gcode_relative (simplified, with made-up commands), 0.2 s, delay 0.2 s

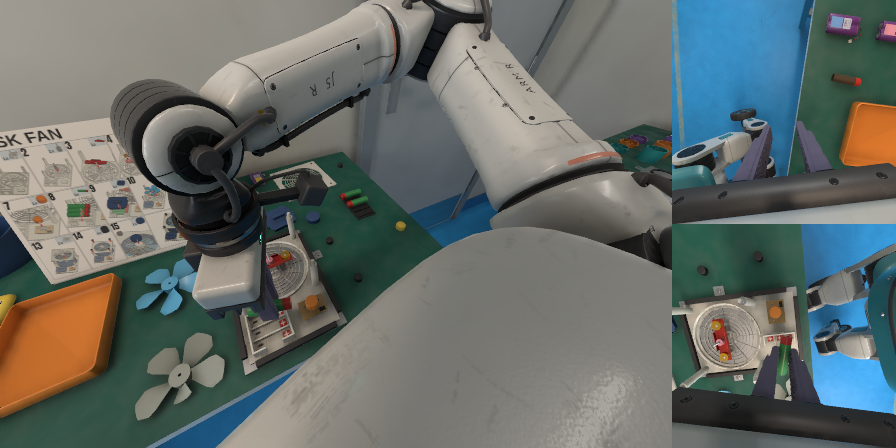R 307 -77 117, 0 -1 -100, -86 51 -1, 17. L 316 327 135, 0 1 -100, 100 1 0, 40. Base. Head -42 46. Camera 130 -54 444, 52 -46 -72, -67 -74 0

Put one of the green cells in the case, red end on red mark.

T1 G91 G1 X-0.5 Y1.9 Z-19.5 A0.0 B-0.1 C2.9 S0.4
